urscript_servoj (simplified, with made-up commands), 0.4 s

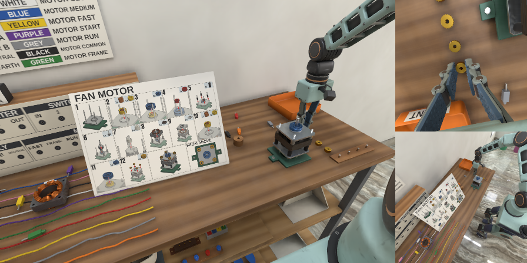R joints 56 54 33 88 -36 49 -11, 489 -316 30, -1 0 -100, -2 100 0, 18. Torso joints 405. Base. Camera 16 244 489, 77 -24 -59, -33 -94 -6
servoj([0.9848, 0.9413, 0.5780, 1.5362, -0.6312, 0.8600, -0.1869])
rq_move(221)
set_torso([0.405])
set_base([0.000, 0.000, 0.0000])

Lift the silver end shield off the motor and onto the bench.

servoj([0.9809, 0.9500, 0.5710, 1.5373, -0.6357, 0.8476, -0.1841])
rq_move(191)
